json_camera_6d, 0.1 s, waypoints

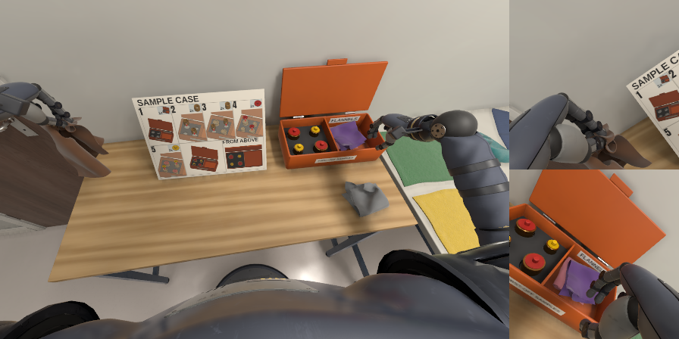R 396 -94 649, -1 45 89, -14 -89 44, 30, tips 15 24 124, 24 69 125, 6 69 125, -10 40 66, -21 39 59. L -444 -111 458, -4 29 95, 15 95 -29, 0, tips 15 -42 124, 25 -52 126, 6 -54 125, -10 -43 56, -22 -42 51. Base. Head -8 58. Camera 1526, 0 -53 -85
{"right": {"position": [0.396, -0.094, 0.649], "rotation": [-0.990, 0.117, -0.072, -0.137, -0.886, 0.444], "gripper": 0.030, "thumb": [0.015, 0.024, 0.124], "index": [0.024, 0.069, 0.125], "middle": [0.006, 0.069, 0.125], "ring": [-0.010, 0.040, 0.066], "little": [-0.021, 0.039, 0.059]}, "left": {"position": [-0.444, -0.111, 0.458], "rotation": [0.988, -0.132, 0.081, 0.150, 0.947, -0.285], "gripper": 0.000, "thumb": [0.015, -0.042, 0.124], "index": [0.025, -0.052, 0.126], "middle": [0.006, -0.054, 0.125], "ring": [-0.010, -0.043, 0.056], "little": [-0.022, -0.042, 0.051]}, "base": [0.000, 0.000, 0.000], "head": [-0.139, 1.013]}

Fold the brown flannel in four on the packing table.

{"right": {"position": [0.396, -0.094, 0.649], "rotation": [-0.990, 0.119, -0.073, -0.139, -0.889, 0.437], "gripper": 0.032, "thumb": [0.015, 0.023, 0.124], "index": [0.024, 0.070, 0.125], "middle": [0.006, 0.070, 0.125], "ring": [-0.010, 0.040, 0.066], "little": [-0.021, 0.039, 0.059]}, "left": {"position": [-0.439, -0.111, 0.449], "rotation": [0.990, -0.122, 0.073, 0.138, 0.949, -0.284], "gripper": 0.000, "thumb": [0.021, -0.084, 0.099], "index": [0.017, -0.030, 0.114], "middle": [0.005, -0.035, 0.113], "ring": [-0.010, -0.044, 0.055], "little": [-0.021, -0.042, 0.052]}, "base": [0.000, 0.000, 0.000], "head": [-0.139, 1.002]}
